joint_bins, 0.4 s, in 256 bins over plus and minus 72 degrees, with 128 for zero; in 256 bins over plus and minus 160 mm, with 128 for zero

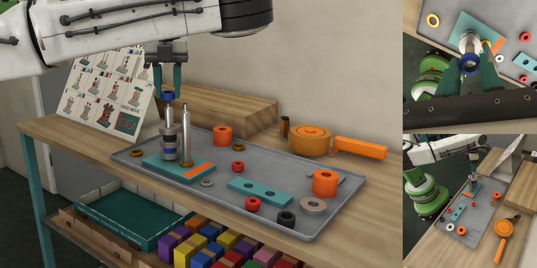R joints 35 98 -88 103 -81 90 18, 751 135 193, 0 0 -100, 76 -65 0, 33. Torso joints 405. Camera 247 -585 432, 60 71 -37, 76 -64 0

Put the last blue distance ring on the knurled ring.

128 122 123 129 121 125 128 59 129
